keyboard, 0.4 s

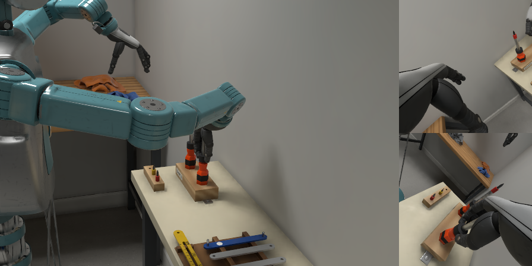R 33 583 1332, 1 100 -1, -39 1 92, 19, tips 14 29 124, 24 65 126, 6 63 125. L -213 413 1616, 0 100 0, -94 0 -33, 96, tips 15 12 123, 21 -106 124, 4 -106 125. Base. Camera 705, 1 36 93, 100 -3 0

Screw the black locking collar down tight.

R> e37 x16 thumb 1 4 -1 index 0 -4 -1 middle 0 -4 -1
